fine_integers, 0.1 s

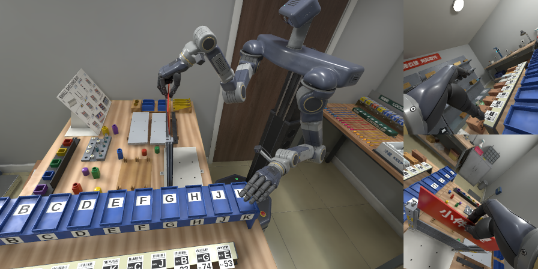R 614 -12 1259, 4 -1 -100, 96 -28 5, 0, tips 15 40 124, 22 53 126, 6 53 125, -10 41 57, -20 37 58. L 481 392 1071, 74 22 -63, -58 -26 -77, 96, tips 15 12 123, 21 -106 124, 4 -106 125, -13 -107 122, -28 -104 102. Base. Camera 832 649 1610, -40 -68 -61, -89 44 10
61402,-1229,125886,24854,18588,428,0,1547,3986,12377,2150,5321,12608,602,5283,12471,-963,4051,5741,-1978,3696,5756,48094,39245,107080,-19499,13230,-7103,9600,1507,1199,12309,2108,-10567,12423,401,-10621,12529,-1253,-10689,12155,-2814,-10439,10221,0,0,0

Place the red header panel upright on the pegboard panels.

61400,-1229,125648,24593,18746,731,40,1816,6630,11137,2062,4131,12137,516,4167,11853,-989,4024,5696,-1911,3732,5797,48070,39251,107090,-19487,13226,-7102,9600,1507,1199,12309,2108,-10567,12423,401,-10621,12529,-1253,-10689,12155,-2814,-10439,10221,-4,3,2
